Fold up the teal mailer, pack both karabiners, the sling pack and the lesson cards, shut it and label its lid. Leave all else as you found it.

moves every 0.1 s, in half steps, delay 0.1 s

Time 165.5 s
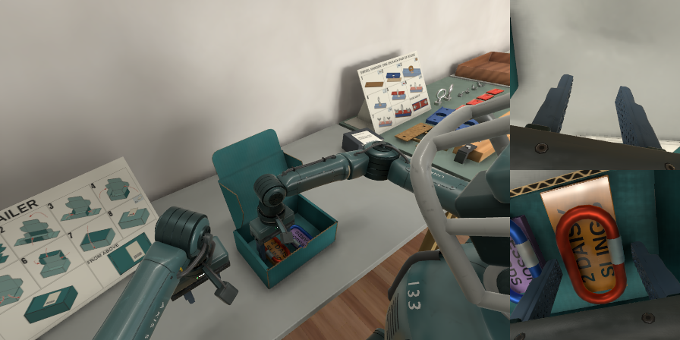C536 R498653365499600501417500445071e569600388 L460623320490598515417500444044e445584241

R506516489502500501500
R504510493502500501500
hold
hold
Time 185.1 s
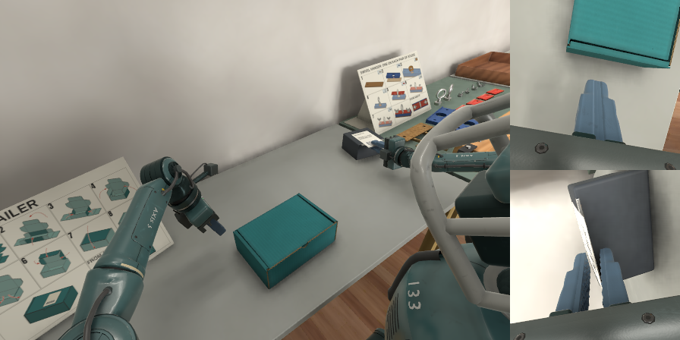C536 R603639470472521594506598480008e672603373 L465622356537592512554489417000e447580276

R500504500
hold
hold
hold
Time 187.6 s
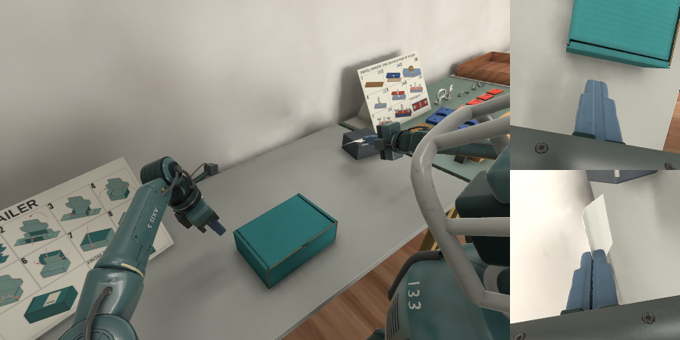C536 R582619446464540585516592464000e672601373 L465622356537592512554489417000e447580276

R416492439494488498500
R416492439493488496500
R416490439493488496500e442462546
R416492439494488498500e434460547 Le503494497
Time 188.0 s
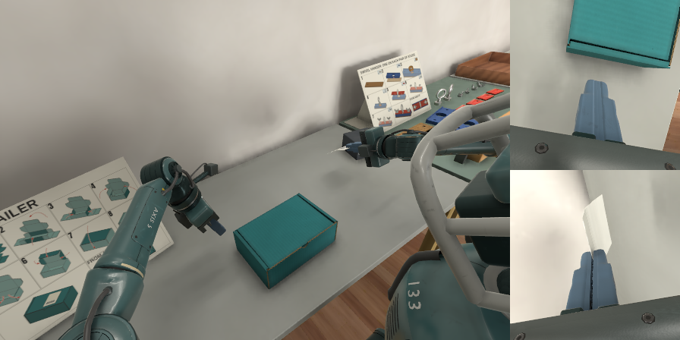C536 R561617432457545578522589460000e659593385 L465622356537592512554489417000e448580276

R418490439495488496500
R418492436493490496500
R421494433494490498500
R429498429494494498500
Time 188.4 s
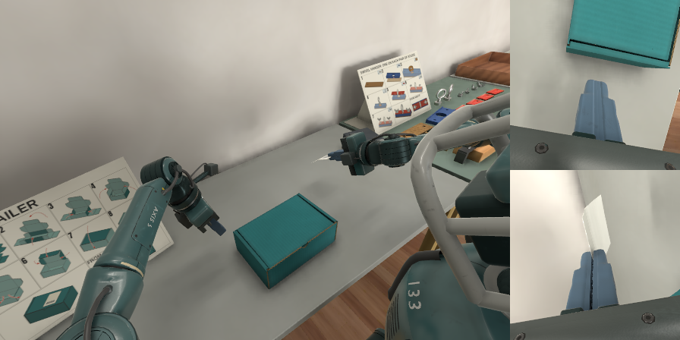C536 R543615418453549573527587458000e642586393 L465622356537592512554489417000e448579276

R437500423e406462524
R439504417497498497500
R442504416497498497500
R443504418495500496500
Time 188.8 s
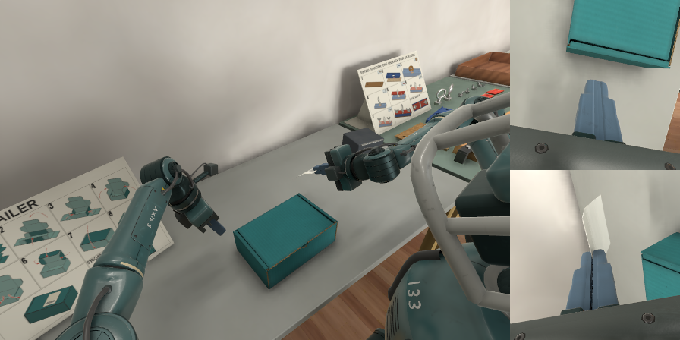C536 R531615403452552571529585457000e627580397 L465622356537592512554489417000e448579276

R442504419e389470494
R443506418497500497500
R446508420497500497500 L502500501
R456516428496500499500 L511500506
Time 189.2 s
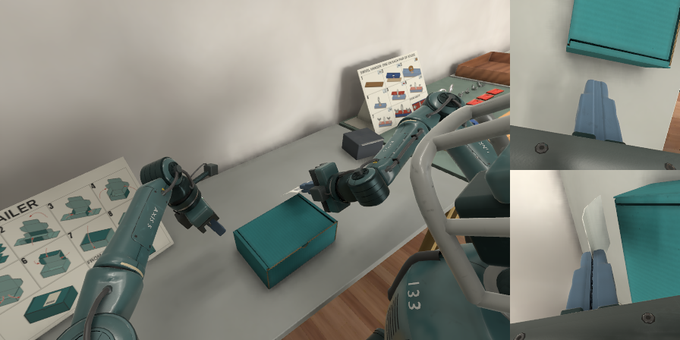C536 R518616383454555570531584455000e597574395 L465622356537592512554489417000e448579276

R467524439 L523502516
R478530451 L548502534
R487536459 L570504550500502500500
R500538469 L581506556
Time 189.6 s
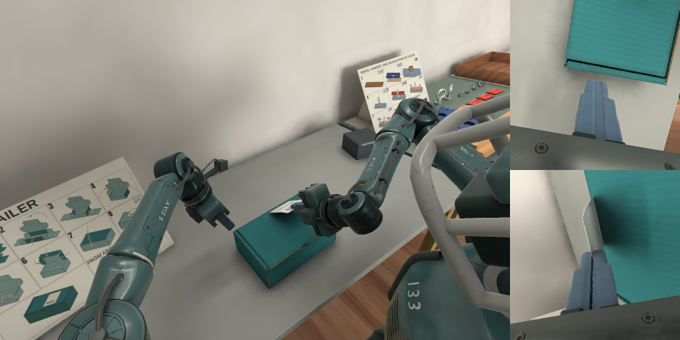C536 R512621373454555569530583454000e585575392 L473623361537592512554489416000e449579279

R509540476e475512493 L584506558
R510536482 L584506558
R510532485 L584506558e541490564
R506520492 L579510554
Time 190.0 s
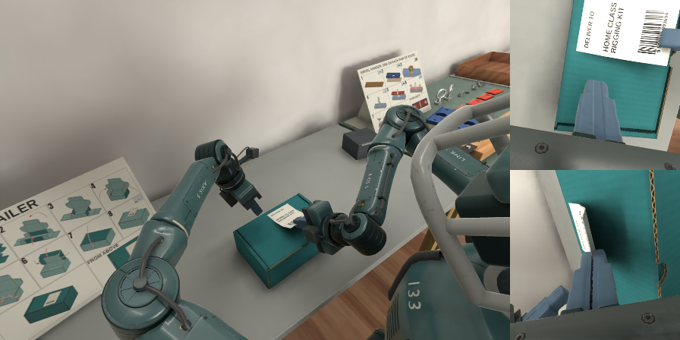C536 R514630368454555569530583454000e579578390 L490624374537592512553489416000e455578293

L570514547
L553530527
L531542510
L514544499
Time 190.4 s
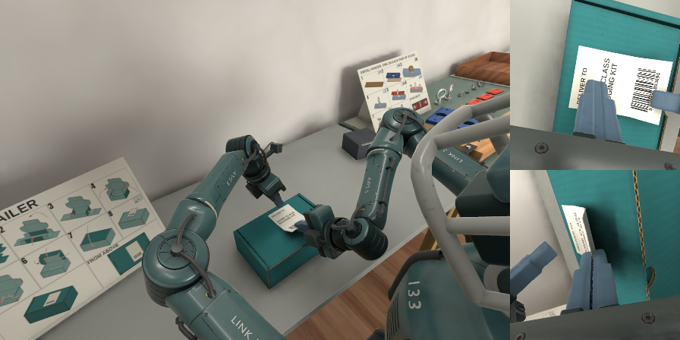C536 R514631367454555569530583454000e577580390 L504629382537592512553489416000e463578304

L504536498
L498522499
hold
hold
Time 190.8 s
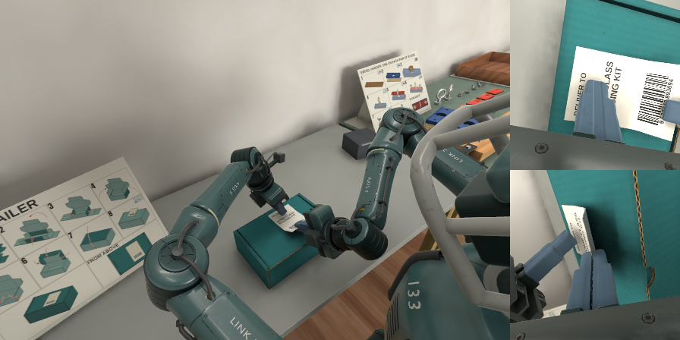C536 R514631367454556569531583454000e577580390 L505635382537592512553489416000e462581304

hold
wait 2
R503498497
hold
hold
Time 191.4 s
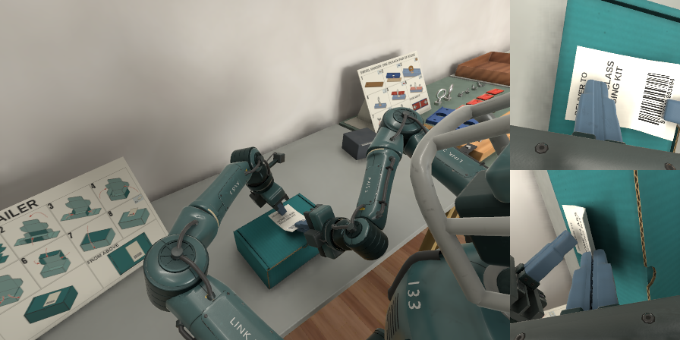C536 R514631367454555569530583454000e577580390 L505635382537592512553490416000e462581304

hold
L500502500
L501506498
L501508498
L500510500
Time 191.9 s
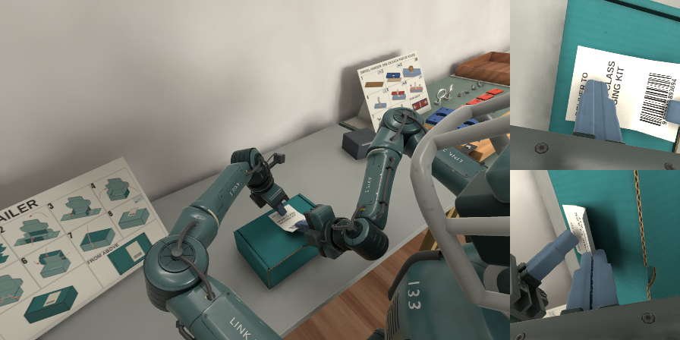C536 R514631367454555569530583454000e577580390 L505636382537592512553490416000e462582304

L500510500
L500512500
L500512500
hold
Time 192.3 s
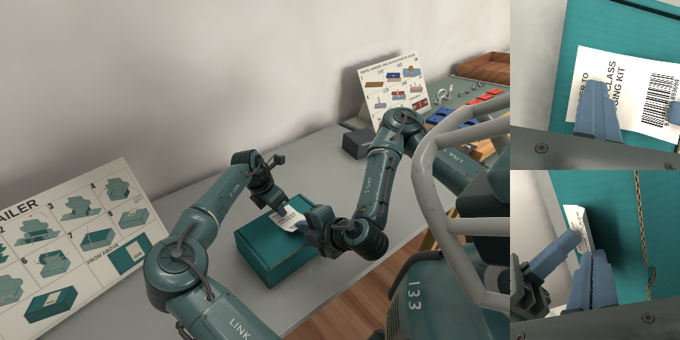C536 R514631367454555569530583454000e577579390 L505636382537592513553490416000e462582304

hold
R501498498498500499520
R501496498
R500496500498500499500
R499496502
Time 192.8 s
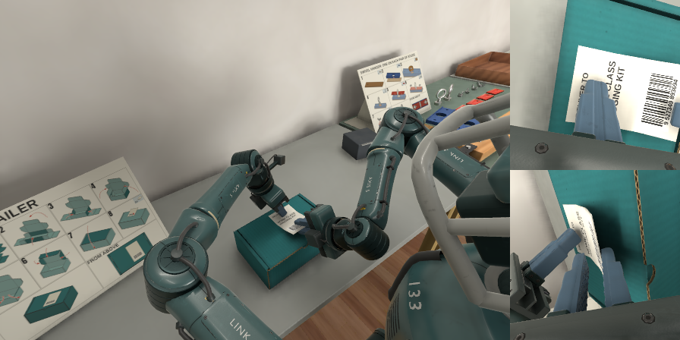C536 R515630367454556569531583453019e577579390 L505636382537592513553490416000e462582304

R499498502497500500500
R501500498496500499500
R515500481491500492500e504482498
R528500466483500486500e505468491
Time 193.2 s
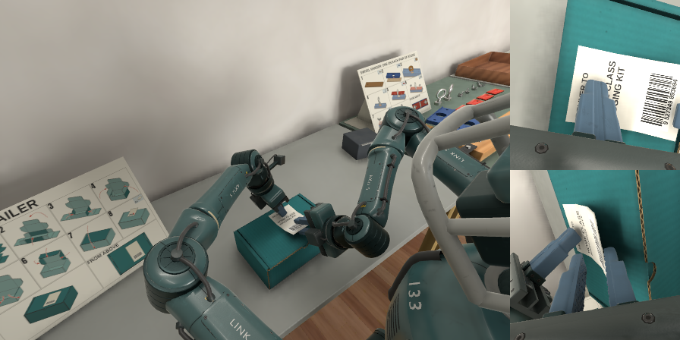C536 R515630366455558567532581451020e578579390 L505636382537592513553490416000e462582304

R538496469477500484500e523476503
R547494487471500482540e550492520 L499510502
R558490521465500477540 L499498502
R566484551462500474540 L501488498
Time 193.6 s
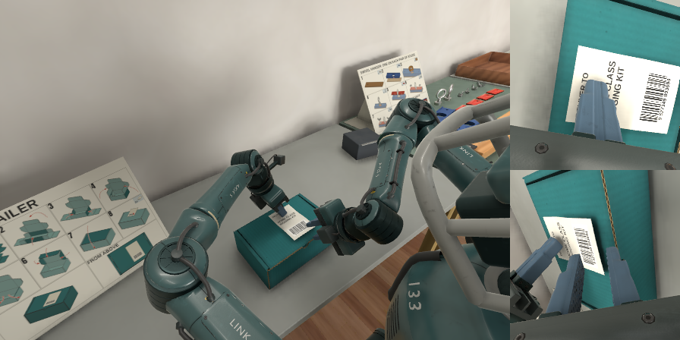C536 R526629362465578552543563435033e589575393 L505636382537592512553490416000e462582304

R566482571468500479540 L518486471
R561482578479500485538 L536492447
R555482578484500487500 L527510457
R555480581484500487500 L510524485
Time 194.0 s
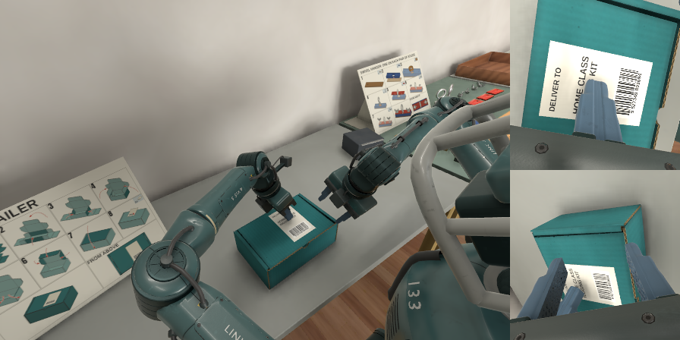C536 R539625378475590536550544425069e615580398 L510635374537592513554490416000e459580300

R555480584483500486500 L501522498
R554482580484500487500
R542486565488500490500e552506490 L500498500
R529490547492500494500 L504486495
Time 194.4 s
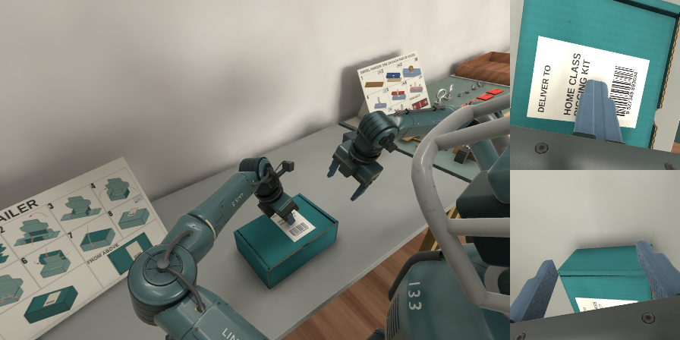C536 R550621394483595525553530421080e631584397 L510637374537592512554490416000e459581300

R515494523497502497500 L520484470
L533492447e487478471
R500500500 L527510457
L510524485
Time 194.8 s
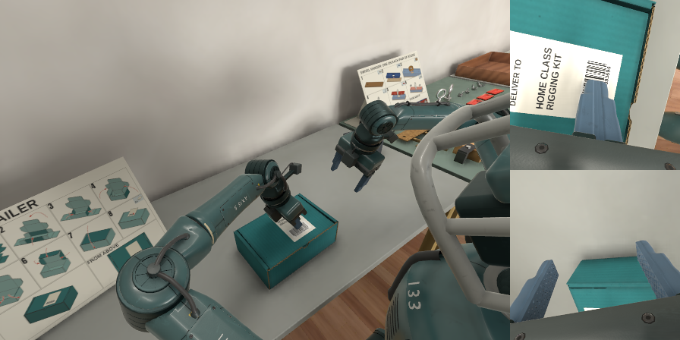C536 R552620397484596523553528420080e633584396 L514635367537592512553490416000e457578296

L501522498
L500512500
hold
hold
hold
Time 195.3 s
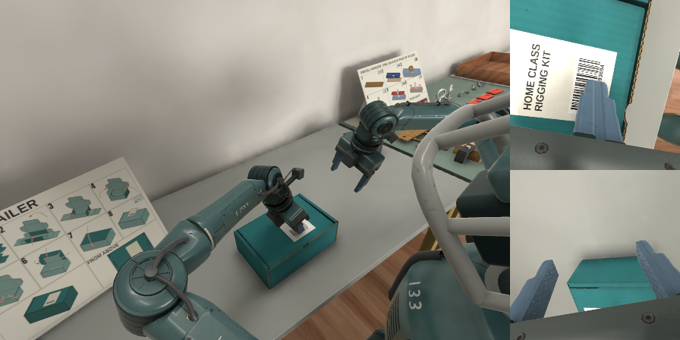C536 R552620397484596523553528420080e633583396 L515637366537592513554490416000e457578296

hold
hold
R499500502
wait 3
L497490497
L489470494499500502540
L471450484500500500540
R500500500 L452446471500500500540
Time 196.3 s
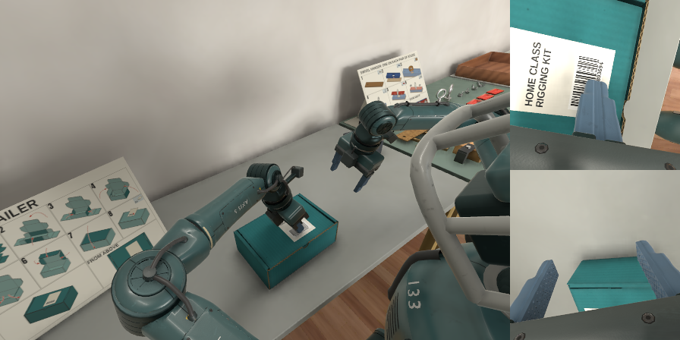C536 R552620397484596523553528420080e633584397 L514634366537592512554490416000e457577295

L432458460500502500540
L417474456500502500540
L411482454500500500540e471504428
L411484451500500500540e476504429
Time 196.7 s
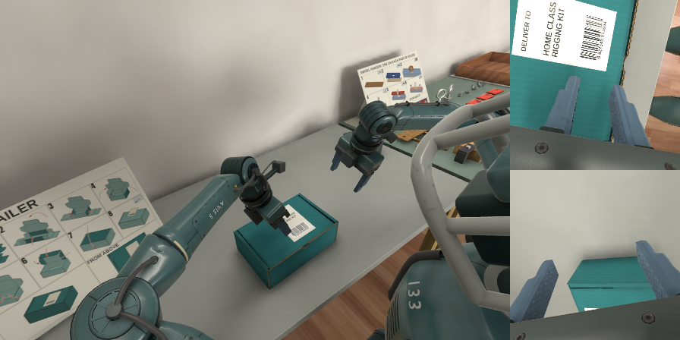C536 R552620397484596523553528420080e633584397 L501625358537592512553490416035e451576283

L411484451500500500536e480508432
L410484452
L410484452
L413484455
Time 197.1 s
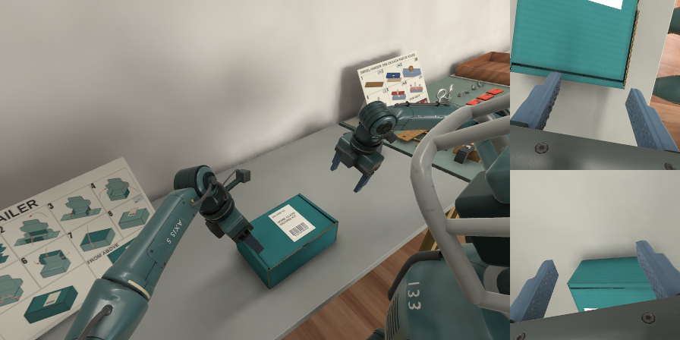C536 R552620397484596523553528420080e633584396 L481622347537592513553490416071e446578268

L429488463
L450492472
L471496484
R500500500
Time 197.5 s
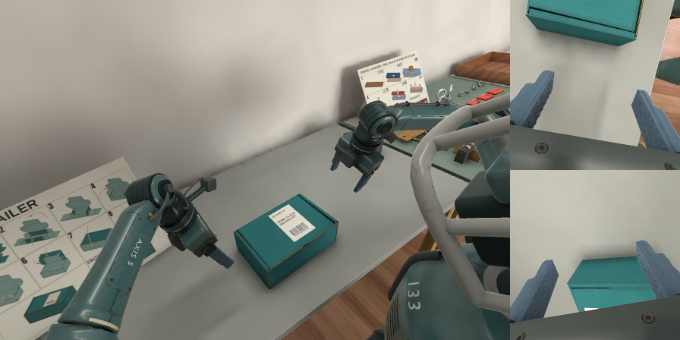C536 R552620397484596523553528420080e633584397 L465619339537592513553490416080e445581258

hold
hold
hold
hold
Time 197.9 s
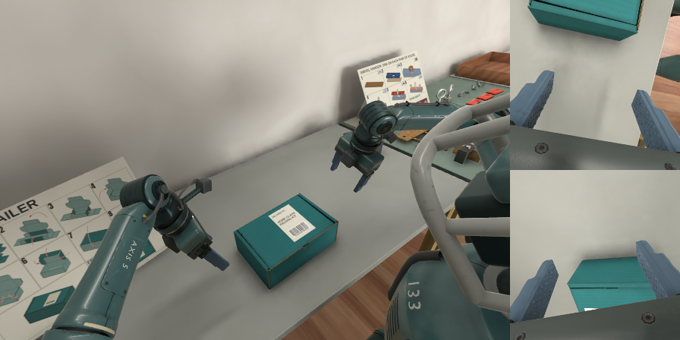C536 R552620397484596523553528420080e633584397 L465619338537592513553490416080e445581258

hold
hold
hold
hold
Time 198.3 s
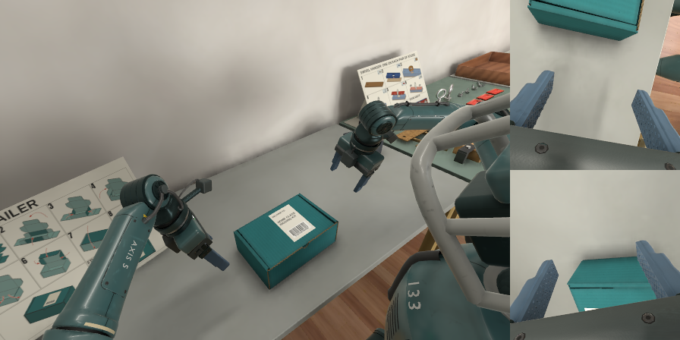C536 R552620397484596523553528420080e633584397 L465619339537592513553490416080e445581258

hold
hold
hold
hold
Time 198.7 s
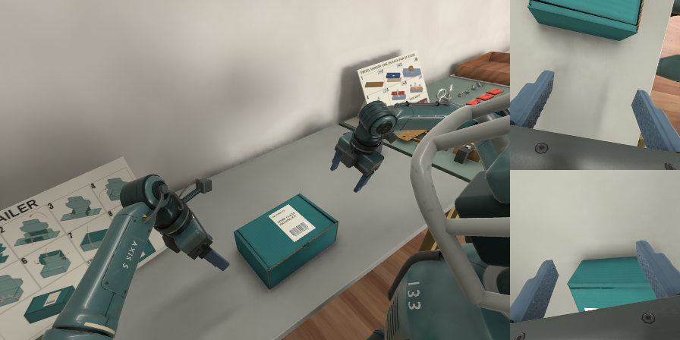C536 R552620397484596523553528420080e633584397 L465619339537592513553490416080e445581258

done
